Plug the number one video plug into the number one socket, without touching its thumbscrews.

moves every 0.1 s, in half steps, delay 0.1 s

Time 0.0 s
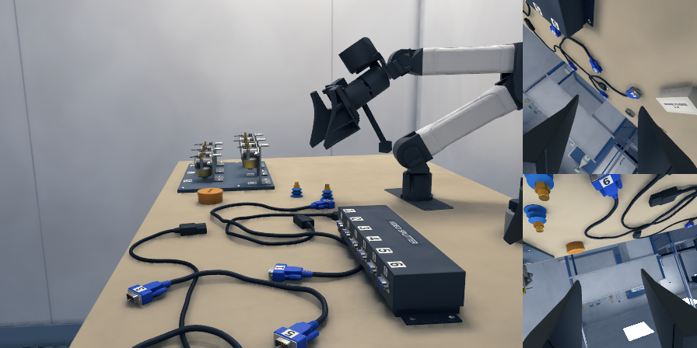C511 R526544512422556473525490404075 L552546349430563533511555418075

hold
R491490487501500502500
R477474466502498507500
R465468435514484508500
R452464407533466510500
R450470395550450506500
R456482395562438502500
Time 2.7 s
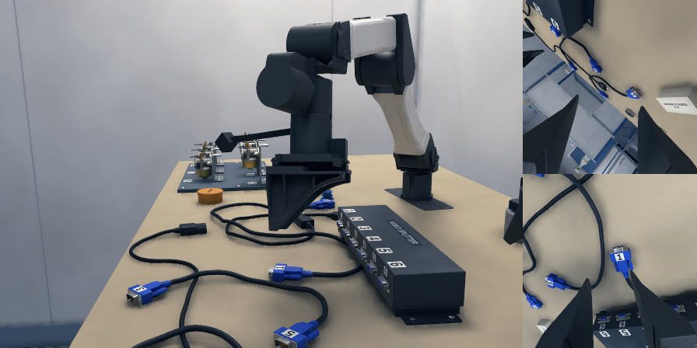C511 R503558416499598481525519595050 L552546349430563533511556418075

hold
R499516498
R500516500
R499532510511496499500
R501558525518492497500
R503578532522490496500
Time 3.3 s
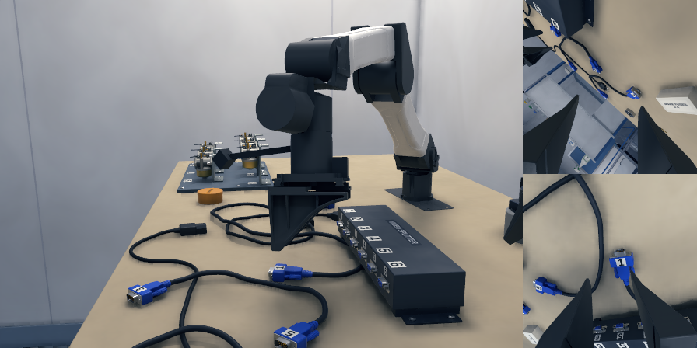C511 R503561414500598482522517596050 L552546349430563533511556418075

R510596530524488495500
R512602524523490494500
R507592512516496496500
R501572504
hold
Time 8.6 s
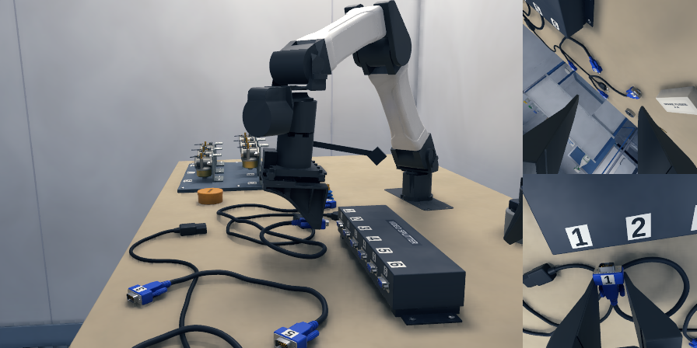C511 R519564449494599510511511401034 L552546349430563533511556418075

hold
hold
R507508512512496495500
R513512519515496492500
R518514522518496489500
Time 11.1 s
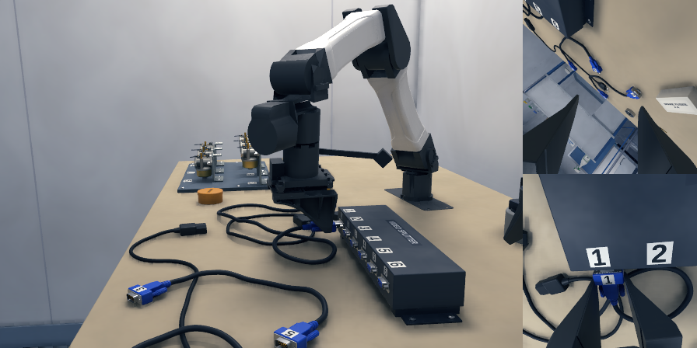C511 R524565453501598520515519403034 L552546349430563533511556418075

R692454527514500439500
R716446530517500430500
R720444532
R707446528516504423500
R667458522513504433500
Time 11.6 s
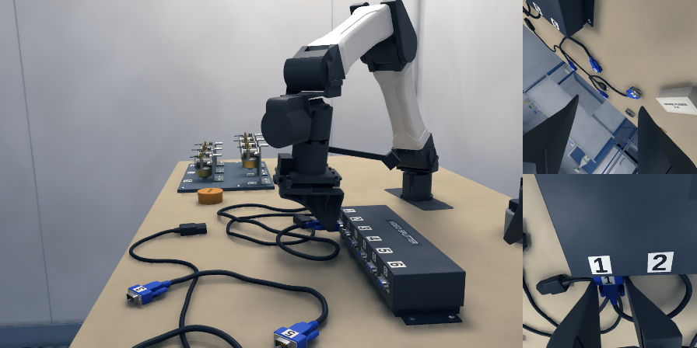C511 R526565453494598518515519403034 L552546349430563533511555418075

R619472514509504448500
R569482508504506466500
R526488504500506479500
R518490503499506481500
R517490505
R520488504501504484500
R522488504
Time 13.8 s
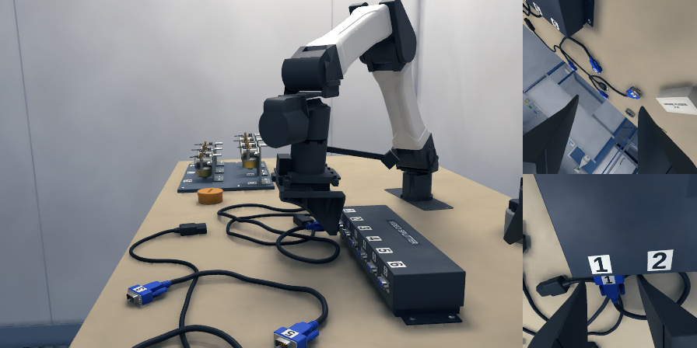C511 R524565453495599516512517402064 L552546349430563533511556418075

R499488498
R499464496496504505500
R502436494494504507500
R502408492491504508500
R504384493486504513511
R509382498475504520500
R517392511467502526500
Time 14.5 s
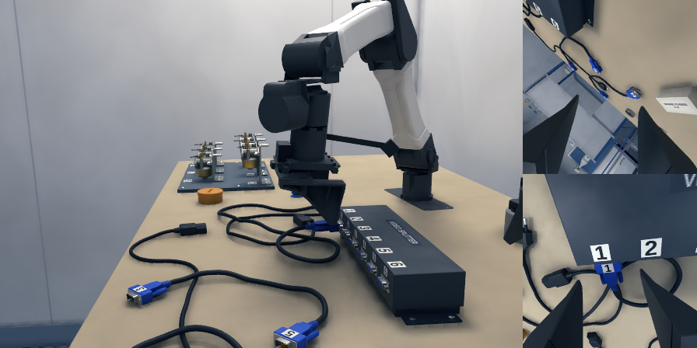C511 R524559452493599514511515402075 L552546349430563533511556418075

R531406530462500529500
R542426548462496529500
R540446547468496524500
R529460536473496521500
R516474517
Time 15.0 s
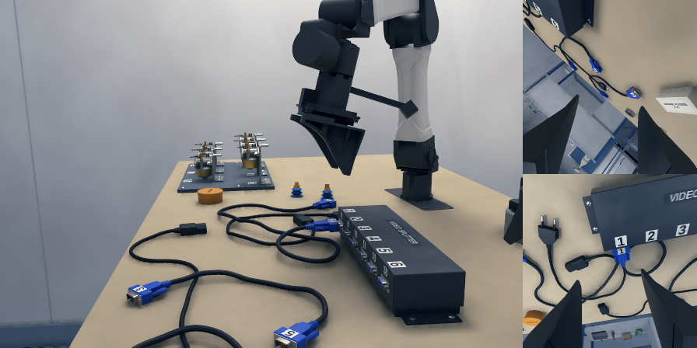C511 R531543461478598496510498401075 L552546349430563533511555418075

hold
hold
R498500493495496503500
hold
hold
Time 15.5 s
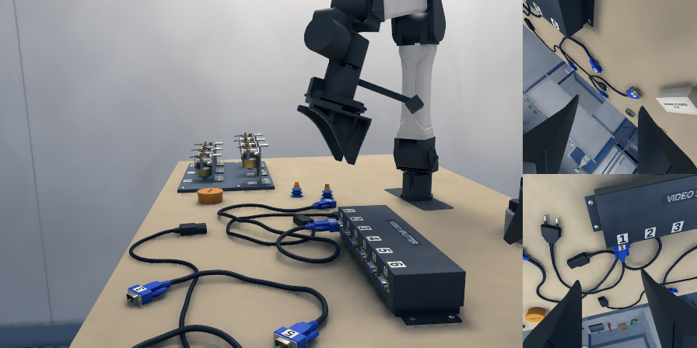C511 R532541462474596491511494401075 L552546349430563533511556418075

hold
hold
hold
hold
hold
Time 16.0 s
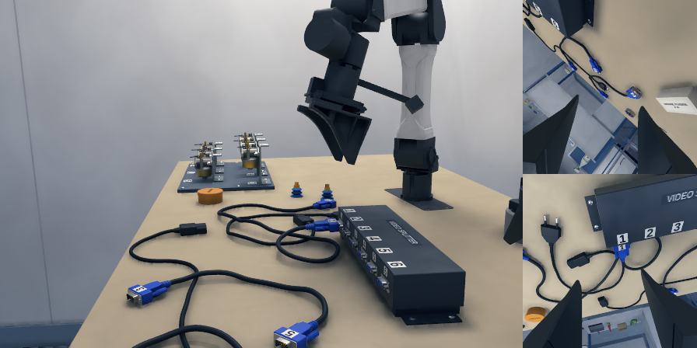C511 R532541462474596491511494401075 L552546349430563533511556418075

hold
hold
hold
hold
hold
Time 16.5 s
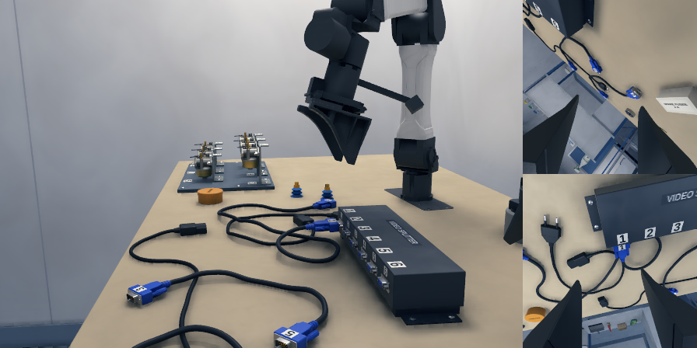C511 R532541462474596491511494401075 L552546349430563533511556418075

done
